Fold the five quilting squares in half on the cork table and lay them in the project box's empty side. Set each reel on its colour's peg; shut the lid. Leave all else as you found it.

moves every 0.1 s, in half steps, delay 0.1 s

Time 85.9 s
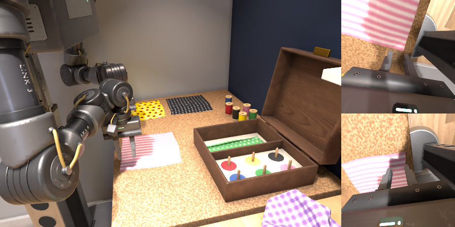C526 R459611399501600497402500480033e439566329 L450611440504599489402502480031e391567497

R491508477 L498508474
R497504490
hold
hold
L500500498500502500500
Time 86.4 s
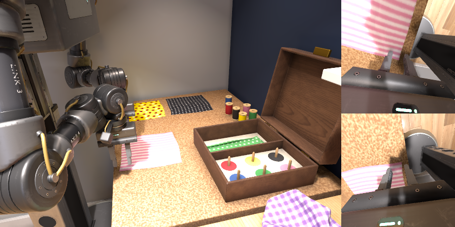C526 R457612394501600497402500480033e438564324 L449612434502599490402500479031e395568494

hold
hold
R498504504 L502502502
R498508506 L504506504
R496514506 L504514506
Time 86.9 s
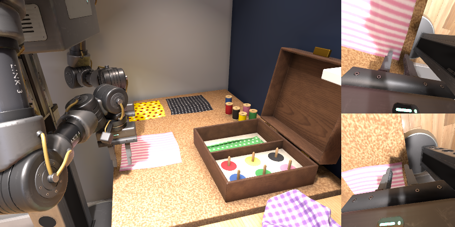C526 R457613394501600497402500480033e438564324 L450613434502599490402500480031e395568494

R498518504 L502520506
R498518502 L502520504
R500514500 L502514502
R500508500
R500504500500500500493 L500504500500500500496
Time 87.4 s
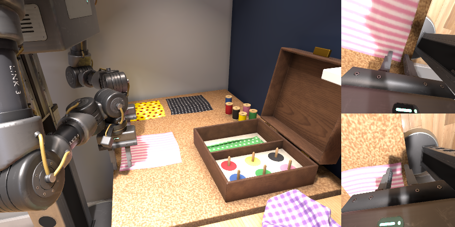C526 R456616395501600497402500480033e435565325 L450616435502599490402500480030e396568496

R502504500 L502504500
R504504500498500500488 L502504500500500502491
R504504500 L502504500
R500504500500500502492 L502504500500500502493
R502504500500500502500 L504504502
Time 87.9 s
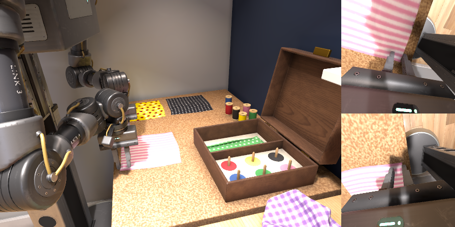C526 R457616395502600497402501480016e436565325 L451616435502599490402500480016e396568495

R500504500500500502495 L502504502500500500495
R502504500 L504504502
R502504500498500502495 L502504500500500500495
R504504500498500502495 L504504502
L504504500
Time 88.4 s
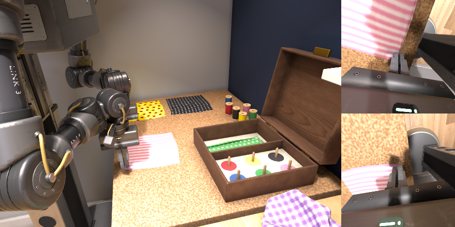C526 R458616395501600497402500480002e436565326 L452616435503599490402501480002e396568495

R502504500500500500500
hold
hold
hold
Le505500508
